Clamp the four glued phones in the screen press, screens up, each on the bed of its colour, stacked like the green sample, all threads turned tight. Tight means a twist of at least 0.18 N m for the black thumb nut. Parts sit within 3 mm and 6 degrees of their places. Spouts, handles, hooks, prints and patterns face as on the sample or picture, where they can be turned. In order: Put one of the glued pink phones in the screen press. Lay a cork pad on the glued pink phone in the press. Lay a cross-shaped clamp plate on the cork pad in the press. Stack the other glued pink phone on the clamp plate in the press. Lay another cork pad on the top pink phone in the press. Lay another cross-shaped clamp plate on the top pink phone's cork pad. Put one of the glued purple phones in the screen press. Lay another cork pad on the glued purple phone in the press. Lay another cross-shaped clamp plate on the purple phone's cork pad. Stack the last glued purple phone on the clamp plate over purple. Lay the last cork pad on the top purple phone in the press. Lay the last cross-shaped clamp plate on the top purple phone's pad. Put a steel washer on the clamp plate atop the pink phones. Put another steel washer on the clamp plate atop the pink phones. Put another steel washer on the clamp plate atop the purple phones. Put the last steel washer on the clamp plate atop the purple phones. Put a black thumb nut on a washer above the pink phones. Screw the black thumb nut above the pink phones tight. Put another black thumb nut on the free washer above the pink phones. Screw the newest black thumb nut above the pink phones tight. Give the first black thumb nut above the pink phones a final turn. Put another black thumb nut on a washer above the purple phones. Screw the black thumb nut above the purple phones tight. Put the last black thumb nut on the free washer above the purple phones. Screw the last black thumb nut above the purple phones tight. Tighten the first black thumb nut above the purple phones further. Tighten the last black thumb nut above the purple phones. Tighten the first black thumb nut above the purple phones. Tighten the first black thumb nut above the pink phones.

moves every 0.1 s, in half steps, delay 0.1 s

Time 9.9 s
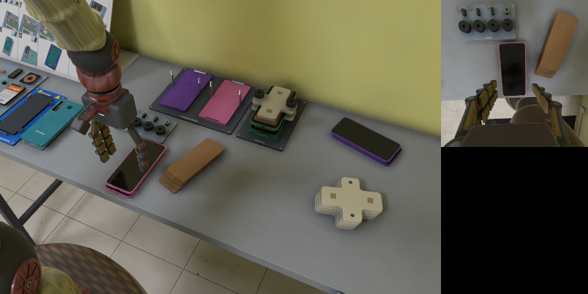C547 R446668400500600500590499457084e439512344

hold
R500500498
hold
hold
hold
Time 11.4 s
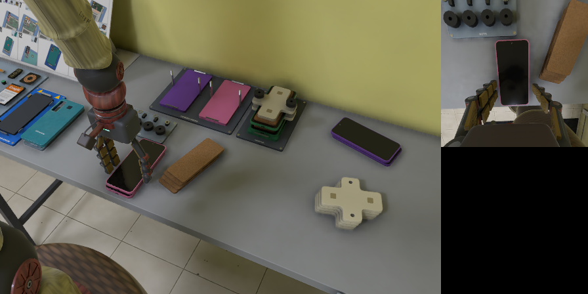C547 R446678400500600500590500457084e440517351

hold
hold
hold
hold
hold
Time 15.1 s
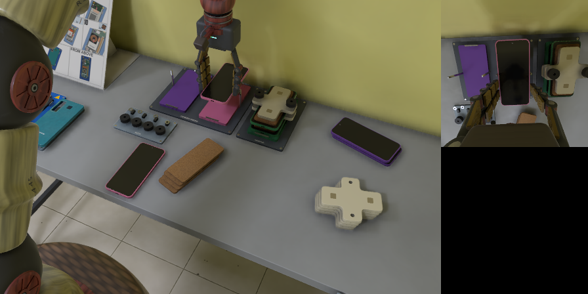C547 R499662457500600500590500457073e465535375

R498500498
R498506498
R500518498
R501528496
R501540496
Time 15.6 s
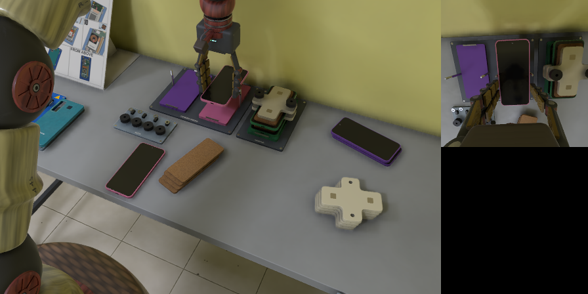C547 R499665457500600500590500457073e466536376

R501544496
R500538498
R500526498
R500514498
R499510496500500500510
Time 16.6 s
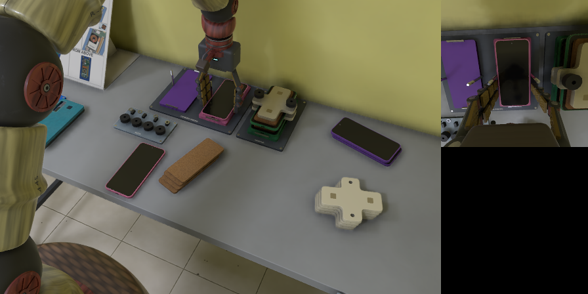C547 R499677457500600500590500457083e467543380

hold
hold
hold
R500488498
R500478498
R501458496
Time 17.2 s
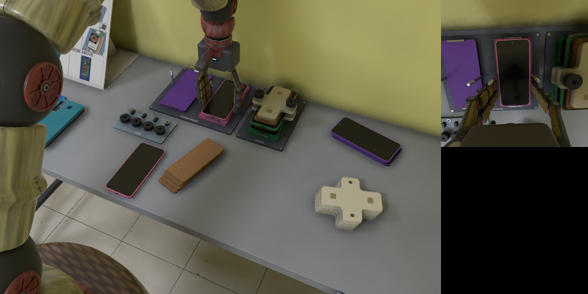C547 R499676457500600500590500457083e467543380

R500444492
R493428474500504500500
R481424451500508500486
R470442418500514500500
R460466396500518500500
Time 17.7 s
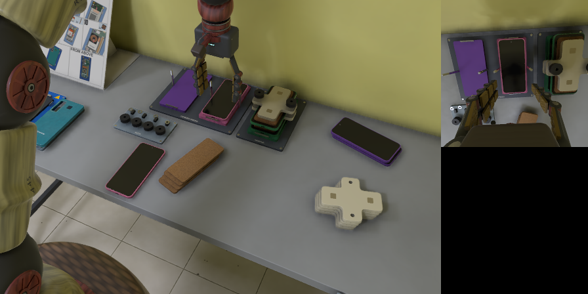C547 R497663453500600500589500455083e464533373

R456490383500522502500
R456498385500524502500
R456508383498524502500
R456512385498522500500
R459516392498516500500
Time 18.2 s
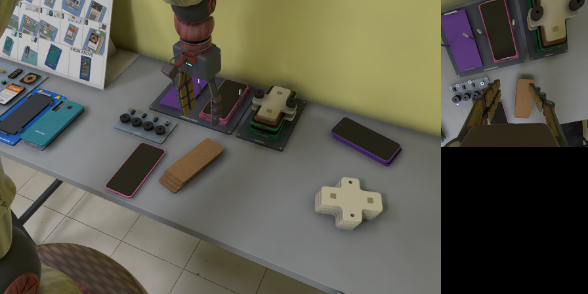C547 R487660426500600501579501439069e458518355

R464520405500510502500
R473528429498506502500
R483532452
R491528476
R496520489
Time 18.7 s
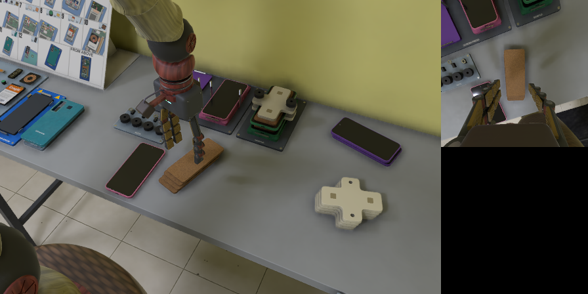C547 R480666406500600501574500432069e454515346

R499508496
hold
hold
hold
hold
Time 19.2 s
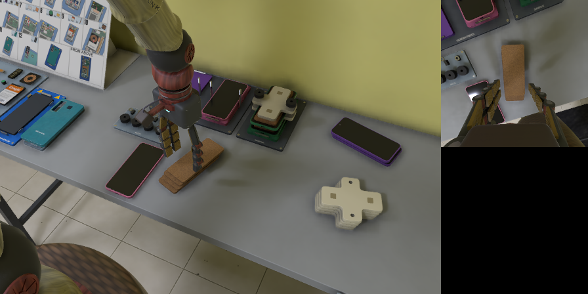C547 R479670404500600500574500432069e455516347

R502504498
R502512498
R500522498
R500524498502500500500
R499522496
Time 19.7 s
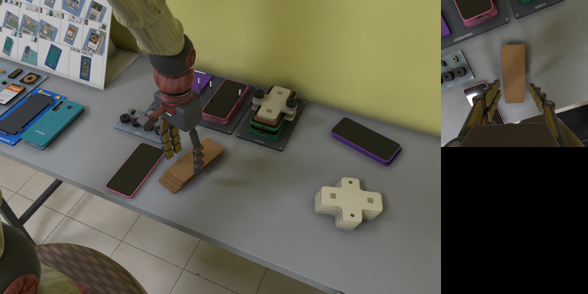C547 R479673404500600500574500432068e456517349

R501514496
hold
hold
hold
R500498498500500500485
hold
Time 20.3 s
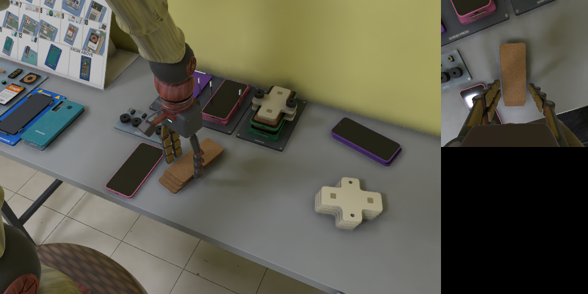C547 R479676404500600501574500432069e457519351

hold
hold
hold
hold
hold
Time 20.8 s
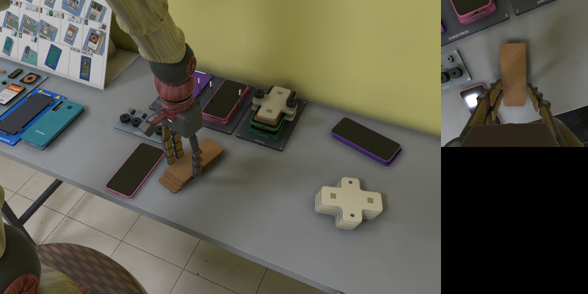C547 R479676404500600501574500432058e457519351

hold
hold
hold
R501490496
R500480498
R502458500
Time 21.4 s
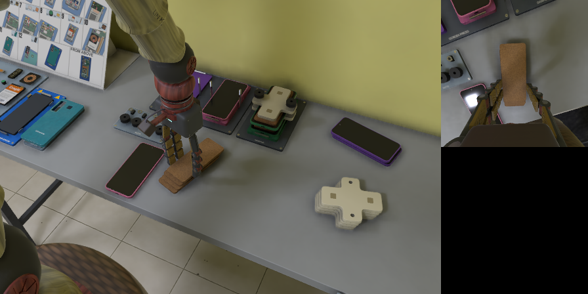C547 R479675404500600501574500432057e456519351

R504442509500498500500
R514428533500496500500
R525428560500490500500
R538446593500482500500
R546470613500476500500
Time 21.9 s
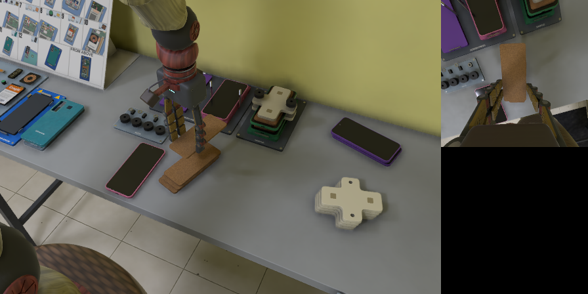C547 R482661412500600501577500436057e454514347

R550490624500472500500
R550496624502472498500
R546498617502476498500
R543498609502482498500
R537502591502488498500
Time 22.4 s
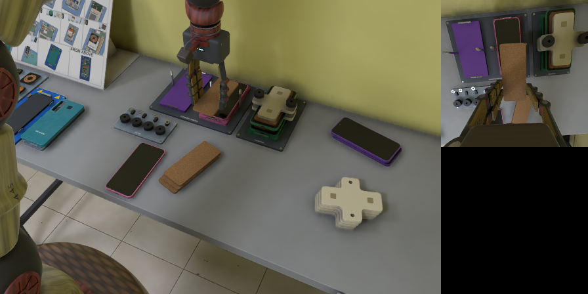C547 R494659443500600500589500454057e461525364

R529506571
R518508542
R509508518
R504506503
hold
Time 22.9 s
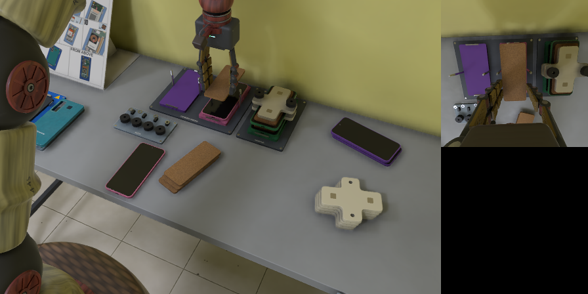C547 R499661457501600500591500457057e465534374

hold
hold
R500502498
R500512498
R500528498
R501540496
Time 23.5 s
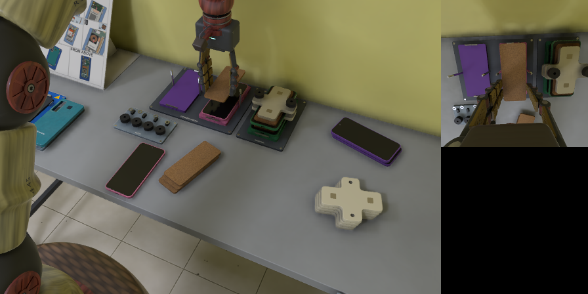C547 R499663457501600500590500457057e465535375

R501546496
R501540496
R498526498
R498514498500500500510
R500504498
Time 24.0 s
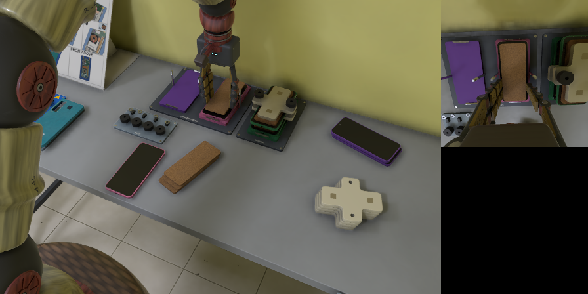C547 R499673457501600500590500457057e466541378

hold
hold
hold
hold
hold
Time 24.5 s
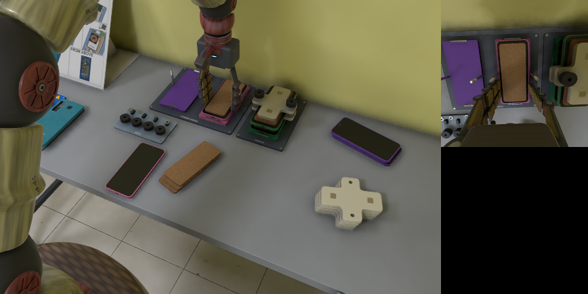C547 R499674457501600500590499457067e467541379

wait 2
R501486496
R501474496
R504454493
R509440484502502500500
R529434457502510500500
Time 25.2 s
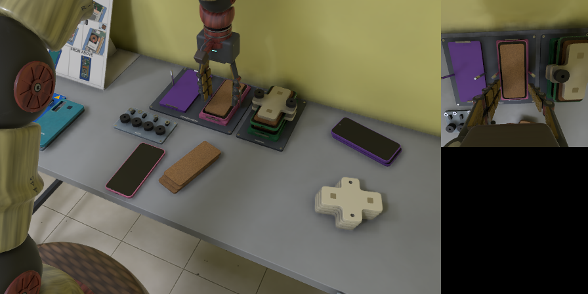C547 R499669456501600500590499457067e466539377

R551442429500522502491
R568462406500538502500
R576482397500552502500
R577496391498564500500
R577498391498570500500
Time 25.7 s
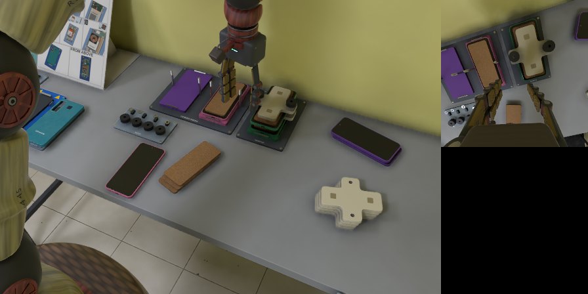C547 R514659437500600502574501433059e470528364

R577498389498574500500
R579498390498576500500
R579498390498576500500
R577500389498572500500
R577498389498564500500
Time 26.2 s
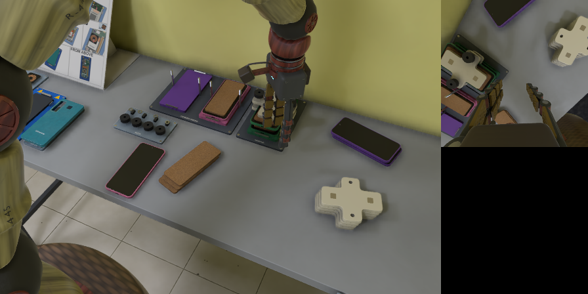C547 R534659410500600501519501402058e479524351

R577500391498554500500
R576502397498538498500
R568510404498520498500
R554518423498508498500
R538524444
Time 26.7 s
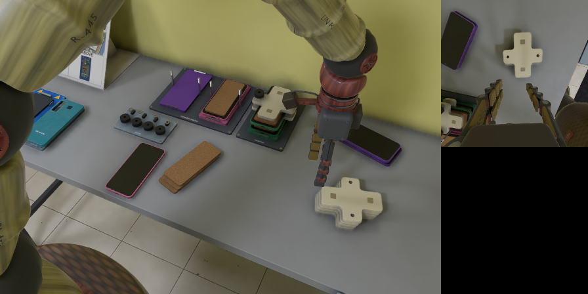C547 R553661384500600501483501401058e488523339

R520524469
R507518487
R498508498
hold
hold
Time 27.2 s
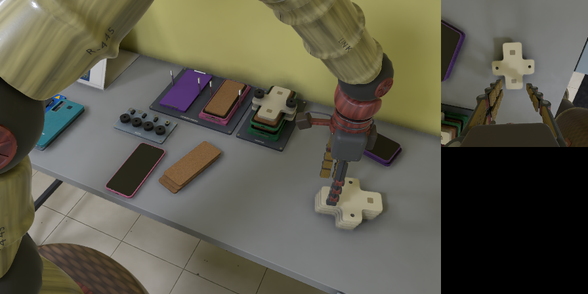C547 R557666379500600501483501401058e493526337

hold
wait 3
R496496501
R494496501
hold
hold
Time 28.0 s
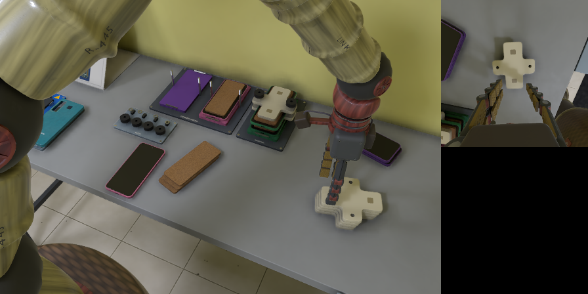C547 R557666379500600500483501401058e492525337

hold
R498504500
R500512500
R498522498
R500526498
R498522498
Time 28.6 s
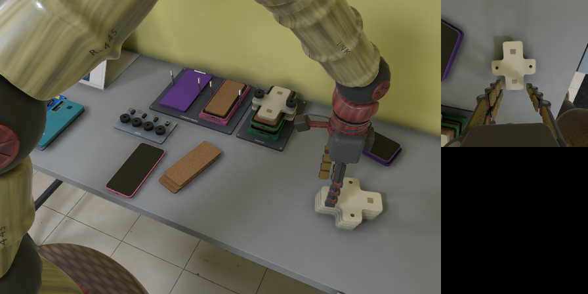C547 R557668379500600500483500401058e493527338

R498514500
hold
R496500499
hold
R496496499500500500485
